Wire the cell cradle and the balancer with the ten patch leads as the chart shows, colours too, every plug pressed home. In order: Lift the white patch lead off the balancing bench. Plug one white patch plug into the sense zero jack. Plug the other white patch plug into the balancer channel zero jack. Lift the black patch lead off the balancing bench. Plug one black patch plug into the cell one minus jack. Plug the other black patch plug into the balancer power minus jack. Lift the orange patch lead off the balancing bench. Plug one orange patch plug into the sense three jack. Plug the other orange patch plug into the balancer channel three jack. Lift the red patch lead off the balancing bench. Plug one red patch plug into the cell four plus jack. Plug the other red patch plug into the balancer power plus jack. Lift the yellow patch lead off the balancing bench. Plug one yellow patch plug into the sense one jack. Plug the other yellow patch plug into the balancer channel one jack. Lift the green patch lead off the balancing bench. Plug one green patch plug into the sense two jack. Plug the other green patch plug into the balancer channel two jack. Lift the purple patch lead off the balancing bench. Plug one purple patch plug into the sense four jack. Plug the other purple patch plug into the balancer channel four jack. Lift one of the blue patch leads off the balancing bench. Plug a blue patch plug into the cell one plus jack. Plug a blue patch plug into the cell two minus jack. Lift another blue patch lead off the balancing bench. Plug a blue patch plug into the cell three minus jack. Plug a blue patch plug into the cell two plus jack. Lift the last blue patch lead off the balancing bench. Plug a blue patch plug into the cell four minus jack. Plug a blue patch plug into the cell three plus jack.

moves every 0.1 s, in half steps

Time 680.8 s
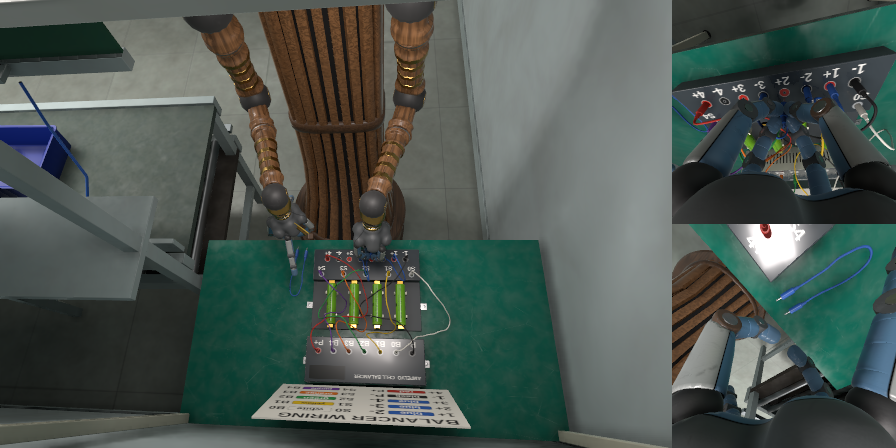C566 R423841384500600495400500492021t500480663i646500657m500521663r353500657e399775488 L491841364495598480585515551006t500513678i513499678m500487677r487501678e530776477

R500570502
R502542502
R502516502
hold
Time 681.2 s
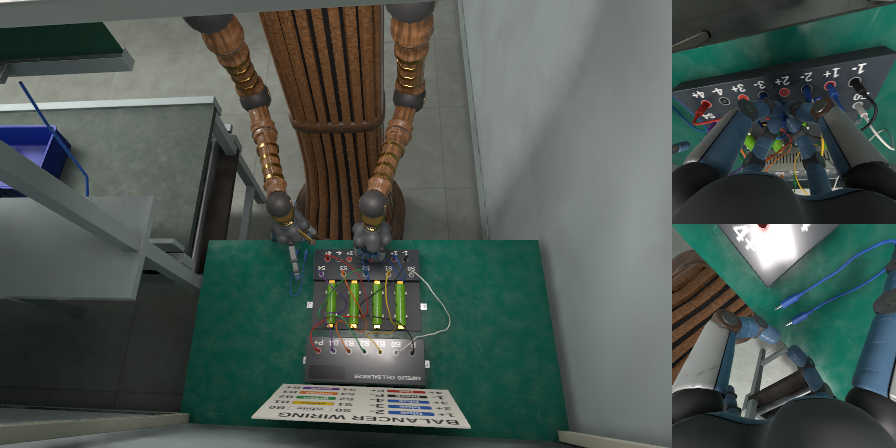C566 R423852383501600495400500492021t500480663i646500657m500521663r353500657e399775488 L491841364495598480585515551006t500513678i513499678m500487677r487501678e530776477

hold
hold
L500504502498500500500
L502510504496500502500
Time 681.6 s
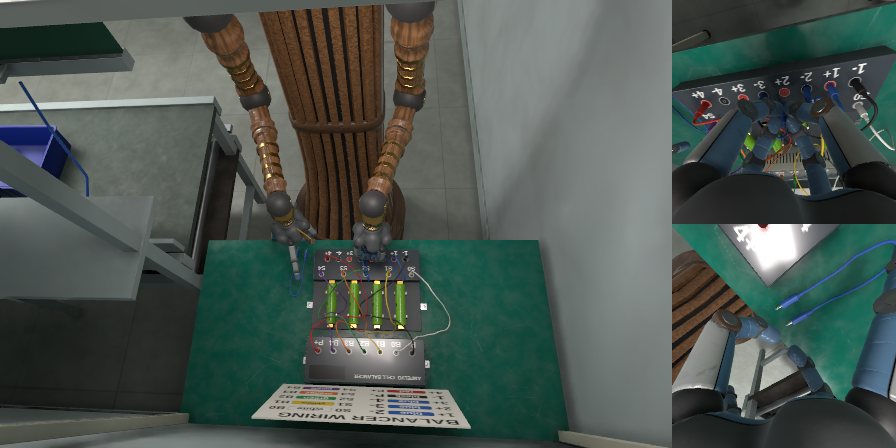C566 R423851383501600495400500492021t500480663i646500657m500521663r353500657e399775489 L491841364495598479585515551006t500513678i513499678m500487677r487501678e530775477

L502512504494500502500
L502512504494500502500
hold
L500502502498500500500
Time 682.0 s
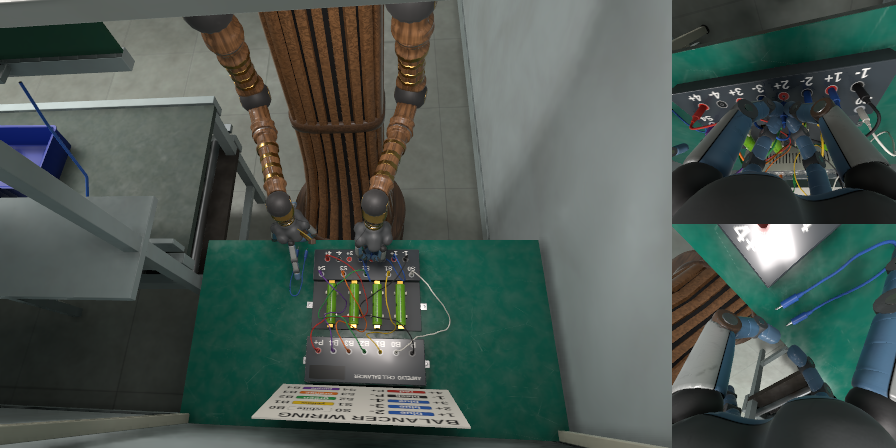C566 R423851384501600495400500492021t500480663i646500657m500521663r353500657e399775489 L492844365493597476584518551006t500513678i513499678m500487677r487501678e531775480

hold
hold
L498504502
L498510502
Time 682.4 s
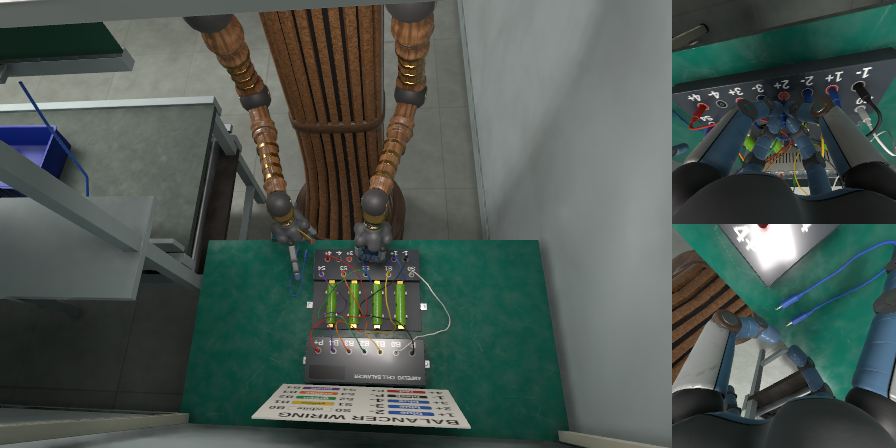C566 R423851383501600495400500492021t500480663i646500657m500521663r353500657e399775488 L492844364493597476584519551006t500513678i513499678m500487677r487501678e531775480

L498510502
L498508502
L500510502
L500510502
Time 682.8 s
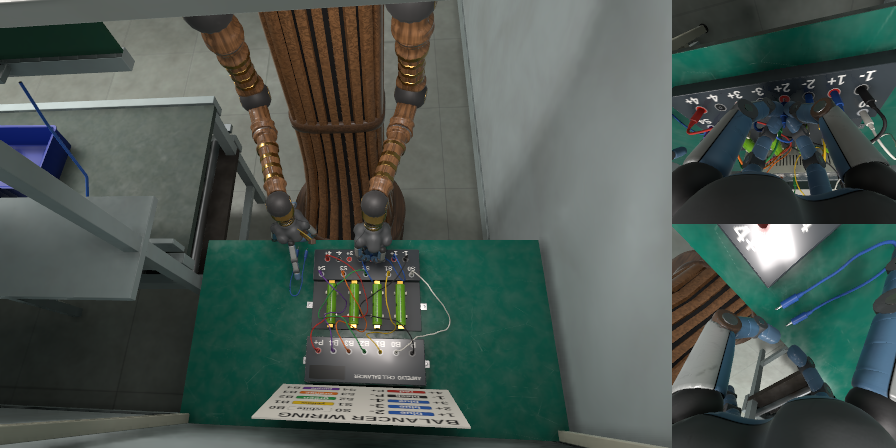C566 R423851383501600495400500492021t500480663i646500657m500521663r353500657e399775488 L491846364493597476584519551006t500513678i513499678m500487677r487501678e531775480

hold
hold
L500506502
L500506502502500500500
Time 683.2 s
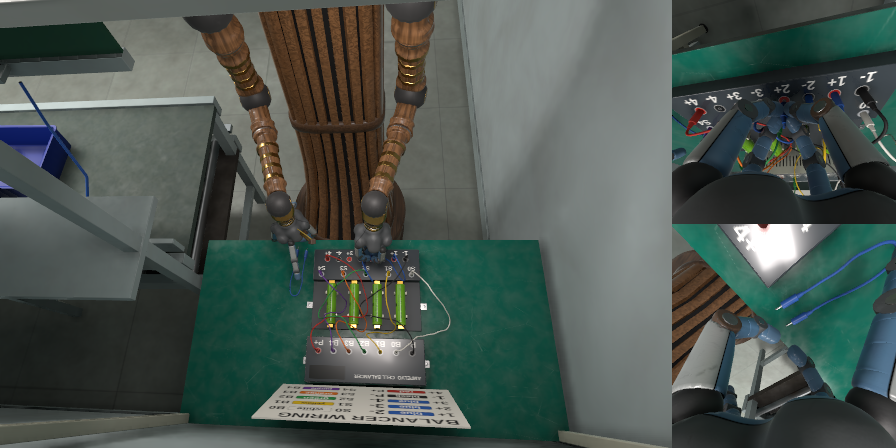C566 R423852383501600495400500492021t500480663i646500657m500521663r353500657e399775488 L492847365493597476584519551006t500513678i513499678m500487677r487501678e531775480

hold
hold
L498502502
hold
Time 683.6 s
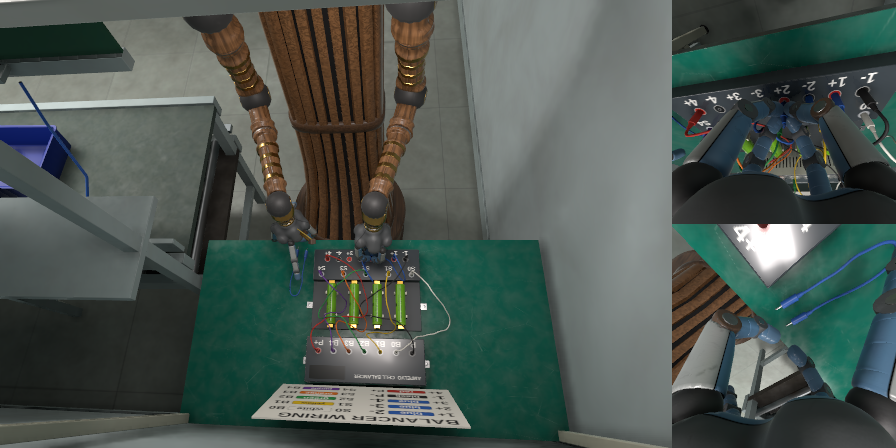C566 R423851383501600495400500492021t500480663i646500657m500521663r353500657e399775488 L491847364493597476584518551006t500513678i513499678m500487677r487501678e531775479

Lt500482488i474501482m500525483r526499482
L500508502t500479486i471501479m500528480r529499479
L500514502i470501478m500529479r530499478
L500516502
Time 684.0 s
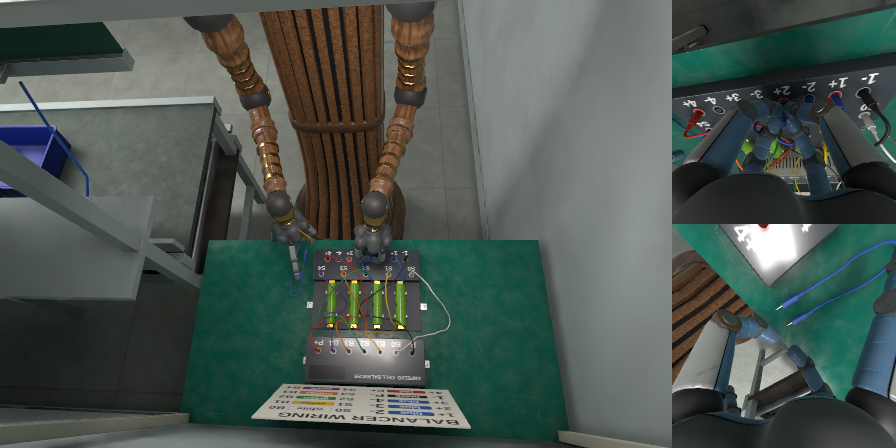C566 R423851384501600495400500492021t500480663i646500657m500521663r353500657e399775488 L492848364493597476584519551006t500513678i513498677m500487677r488501677e531775479

L500518502500500500500
L498518502
hold
hold
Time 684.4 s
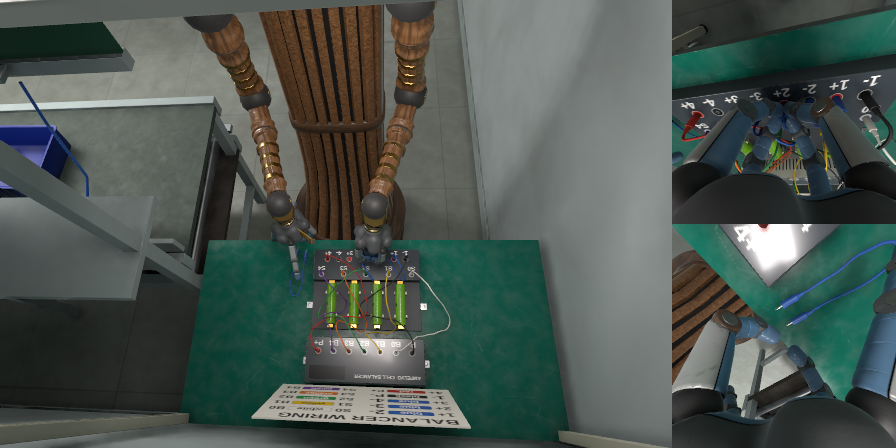C566 R423851384501600495400500492021t500480663i646500657m500521663r353500657e399775488 L492849364493597476584519551006t500513678i513498677m500488677r488501677e531775479

R498520500 Li471502479m500528480r529499479
R498540498500502500500 Lt500487491i480502486m500519487r520499486
R498546498 L500506502t500502498i499502496m500501497r501499496
R498542498500502502500 L500502502t500513501i512502501m500487502r488499501
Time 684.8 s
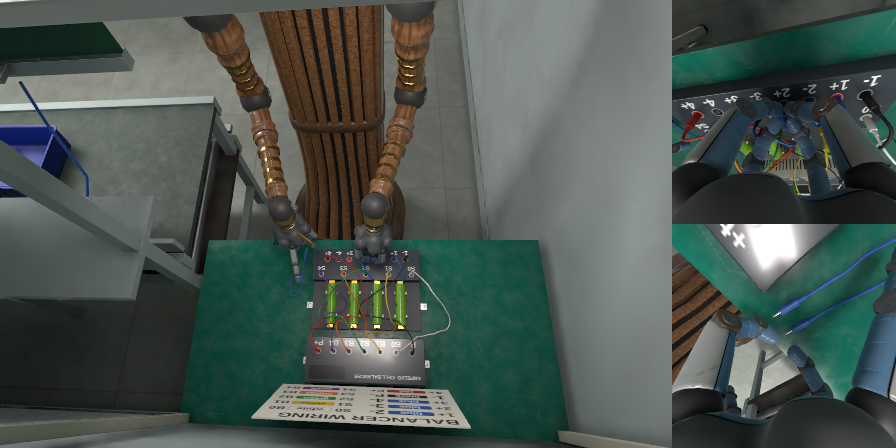C566 R423860383500600495400500493021t500480663i646500657m500521663r353500657e400775487 L491849364493597476584519551009t500515677i514499676m500487676r486502676e531775479

R498532500 L500496502t500514502i515501502m500485503r485498502
R498520502 L500488502t500507502i510501503m500489504r490498503
R498512496 L500478504t500505501i507500502m500488503r493499502
R497508488 L498468502m500490502
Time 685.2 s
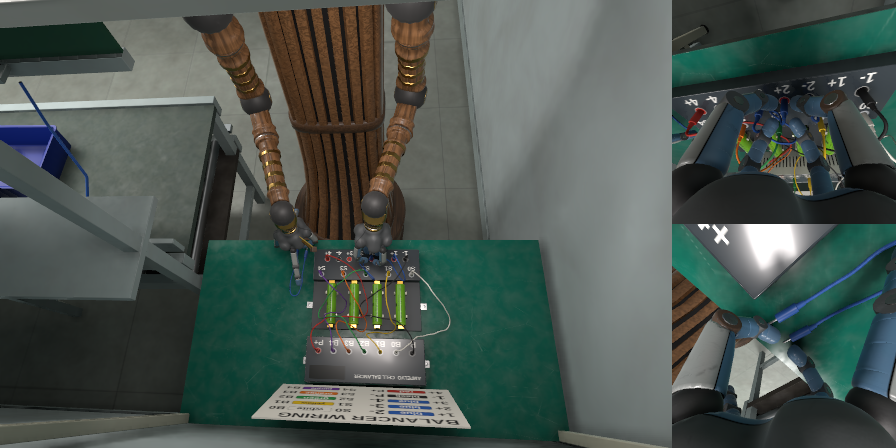C566 R422865382500600495400499493021t500480663i646500657m500521663r353500657e400775485 L492846365493597476584519551034t500526679i526500679m500473679r474500679e531775480

R497502480 L498456500t500504500i504500500m500489501r496500500
R497500474 L500446500
R497500472 L500430496m500498500
R495498476 L500416490m500503499
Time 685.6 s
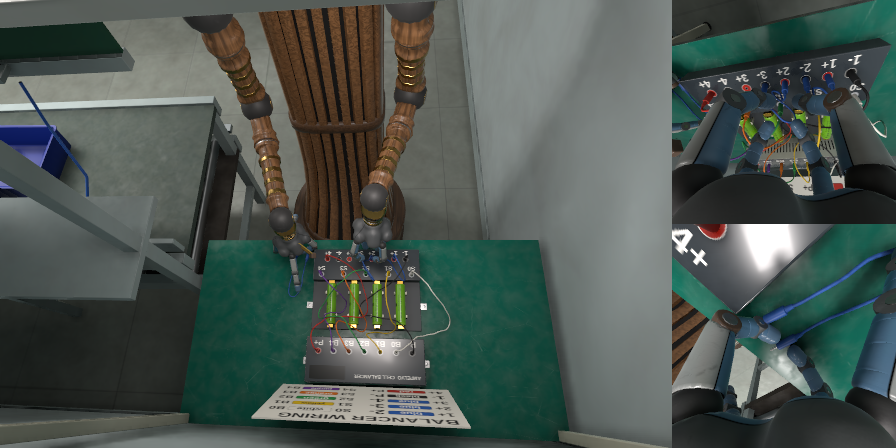C566 R422865376500600495400500493020t500480662i646500657m500520663r353500657e401776480 L491832364493597476584519551045t500529679i529500679m500465680r471500679e530775479

R497498488 L499410478m500505499
R500500498t500499501 L498408468m500505499
R500500508 L498410462
R503500516 L498416462
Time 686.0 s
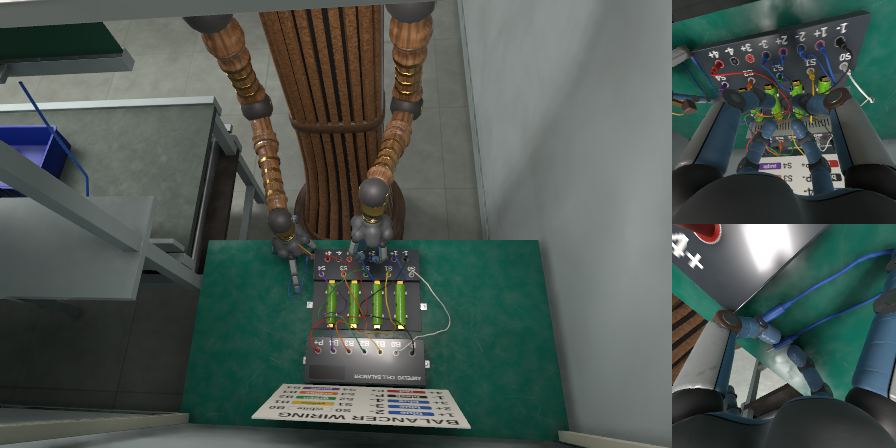C566 R422865376500600495400500493021t500480663i646500657m500520663r353500657e401776480 L491812356493597476584519551040t500529679i530500679m500470679r470500679e527777469

R503502516t500499501 L498430468
R500504510 L499448478
R500504504 L500472490
hold
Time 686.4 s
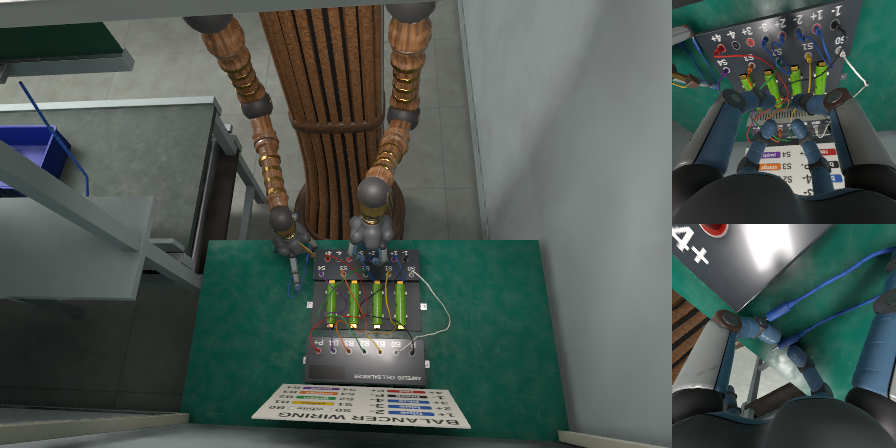C566 R422865377500600495400500493021t500480662i646500657m500520662r353500657e401776481 L491803352493597476584519551040t500529679i530500679m500470679r470500679e524777460

hold
hold
R500500504
L500498502
hold
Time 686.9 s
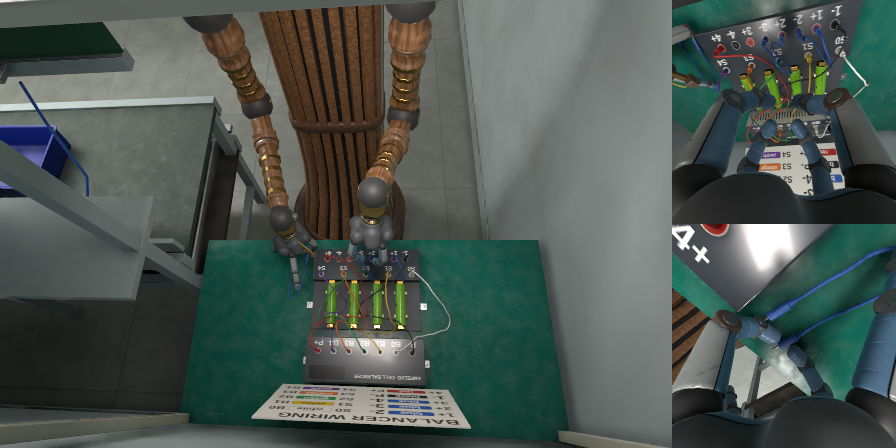C566 R422865377500600495400500493021t500480663i646500657m500520663r353500657e401776481 L491803352493597476584518551040t500529679i530500679m500470679r470500679e524777460

R500502502
R500504502
Rt500502501m500498500
Rt500504501m500496501
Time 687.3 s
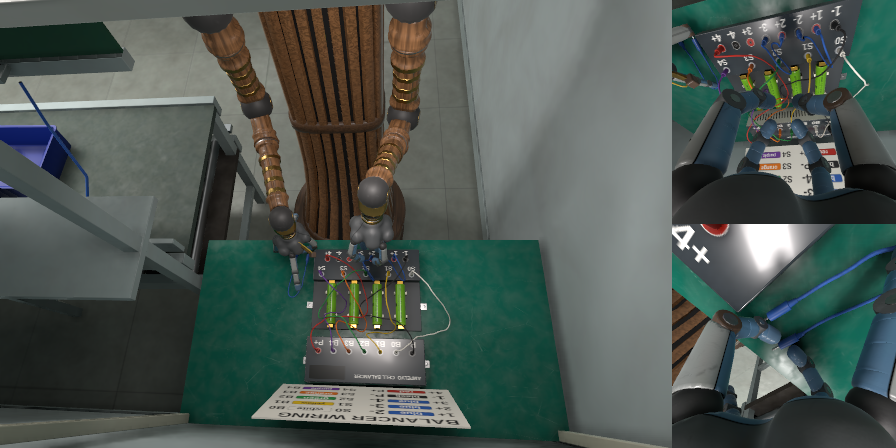C566 R422865377500600495400500493020t500480662i646500657m500520662r353500657e401776481 L491803352493597476584519551040t500529679i530500679m500470679r470500679e524777460

hold
Rt500505500m500495500
Rt500505500m500495500
Rt500505500m500495500
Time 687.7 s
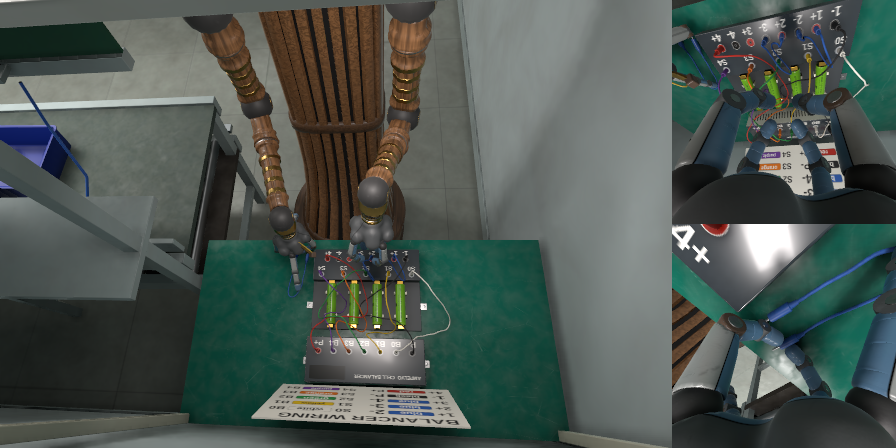C566 R422865377500600495400499493009t500486662i646500657m500515662r353500657e401776481 L491803352493597476584518551040t500529679i530500679m500470679r470500679e524777460

Rt500501499i499500501m500497498r501500501
Rt500505495i495500504m500490492r506500505
Rt500509492i493500506m500484487r507500506
Rt500510492i492500506m499483487r508500506
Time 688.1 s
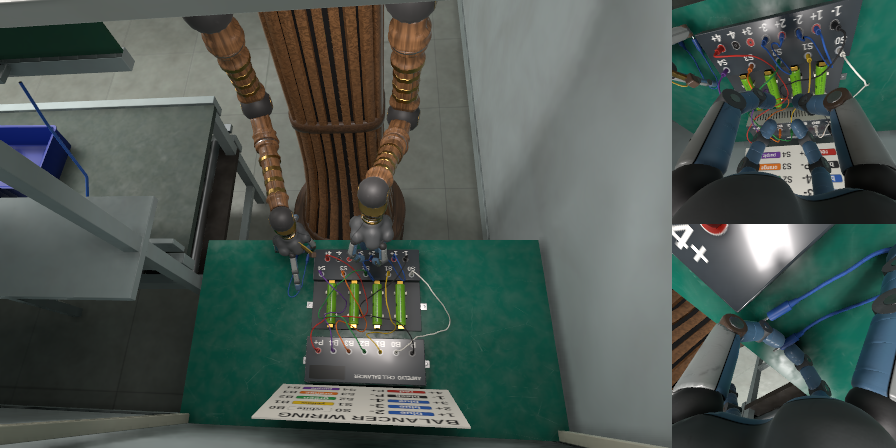C566 R422865377500600495400499493006t500488661i642500661m501513661r358500661e401776481 L491803352493597476584518551040t500529679i530500679m500470679r470500679e524777460

R500498502t500510493i492500506r508500506
R500492502i492500506r508500506
R500486502i492500505r508500505
R500484502i492500505m499484488r508500505
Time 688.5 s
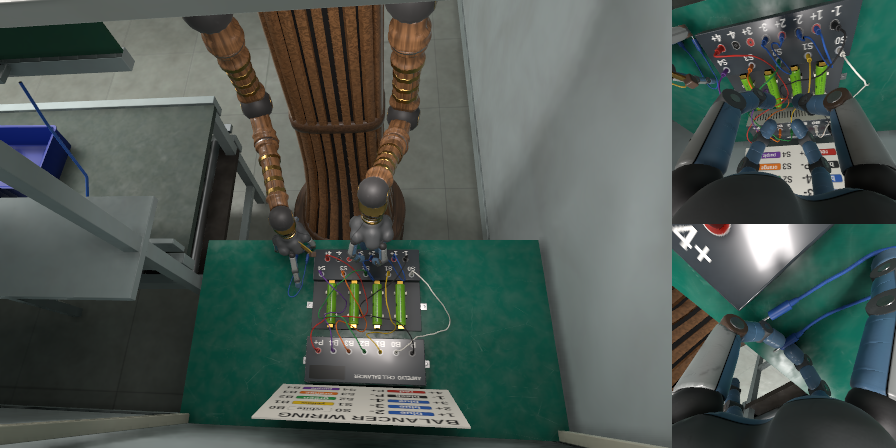C566 R422864378500600495400499493005t500488661i633500668m501513661r367500668e401776482 L491803352493597476584518551040t500529679i530500679m500470679r470500679e524777460

R500482500i492500505r508500505
R500478502t500510493i492500505r508500505
R500474502i491500505r509500505
R500466502i492500504r509500504
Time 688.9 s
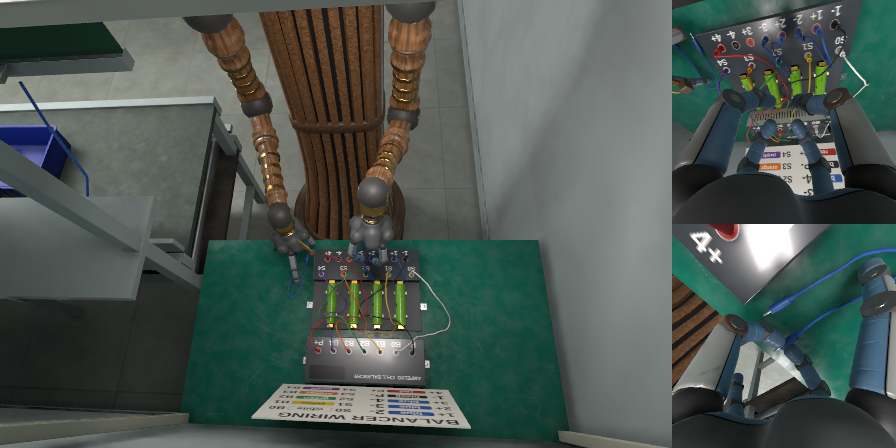C566 R422859377500600495400499493005t500488661i623500674m501513661r377500674e401776482 L491803352493597476584518551040t500529679i530500679m500470679r470500679e524777460

R500464502
R500476502t500510492i496500502m499483487r504500502
hold
hold
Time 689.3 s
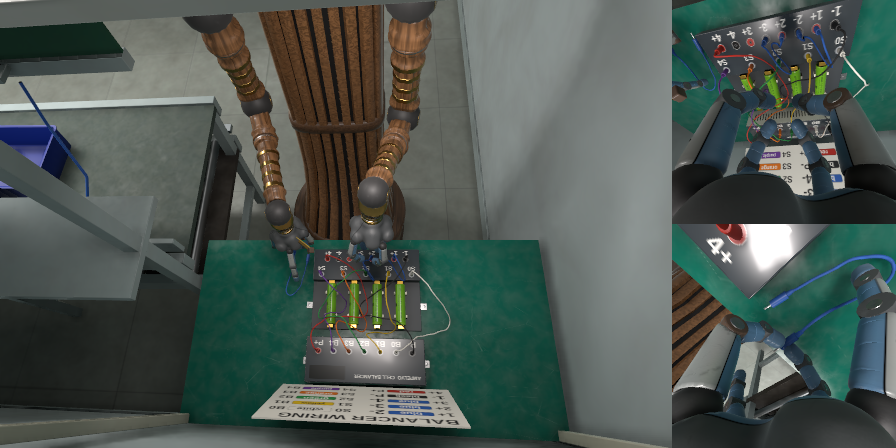C566 R422854378500600495400499493005t500488661i617500677m501513661r384500677e401776483 L491803352493597476584518551040t500529679i530500679m500470679r470500679e524777460

hold
hold
R500492496496492498500
R497482488492484496500 Lt500503500i503500500m500497500r497500500
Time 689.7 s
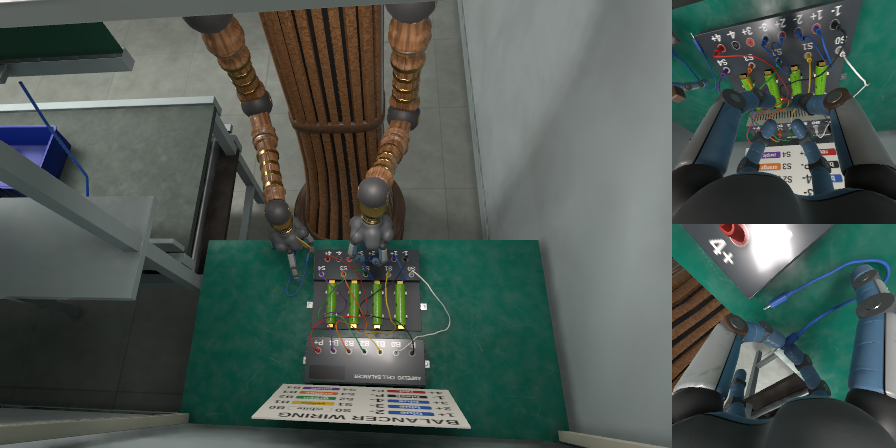C566 R422853376501600493401500489005t500488661i616500677m501513661r384500677e400776483 L491803352493597476584518551040t500530679i530500679m500470679r470500679e524777460

R495474482488476495500 L498500498498508502500t500508500i508500500m500492500r492500500
R493470476484472495500 L496502494496518502500t500510500i510500500m500490500r490500500
R493468470482470495500 L494502490494526504500t500507500
R492468466480470495500e486498507 L491504486492532506500
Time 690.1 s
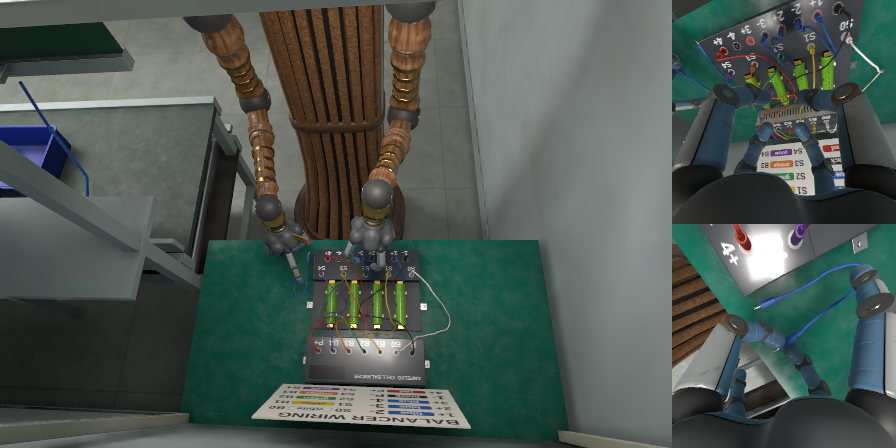C566 R420846370508598482405501467005t500488661i616500677m501513661r384500677e399775486 L489803350487596475590522536059t500539679i539500679m500461679r461500679e524777460

R494470460476470493500 L489504485492534506500
R492472456474472493500 L489504485492534506500
R490472454474474495500 L491504484492534506500
R488472455474476495500 L491504484492536506500
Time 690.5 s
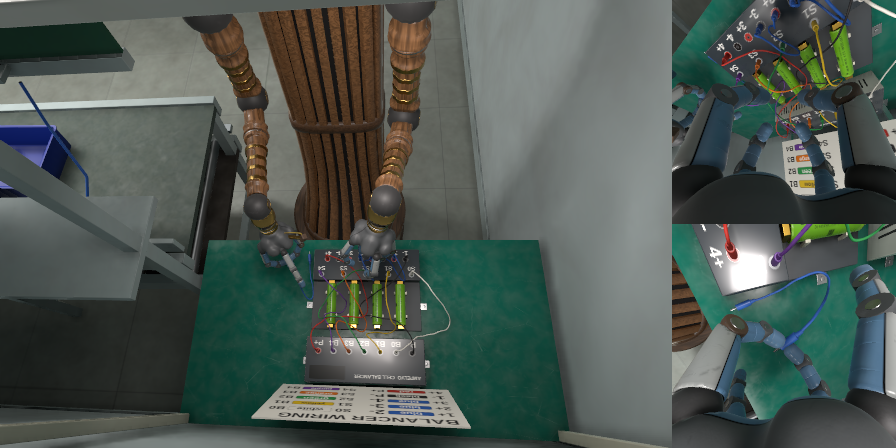C566 R419840359517592466415497448005t500488661i616500677m501513661r384500677e397775487 L486805346475594475596528509060t500540679i540500679m500460679r460500679e524777459

R490472454472476495500 L489504485492536506500
R490472452470476497500 L489504485492534506500
R490472452470476499500 L489504485494536506500
R490472454470476499500 L489502485492536506500
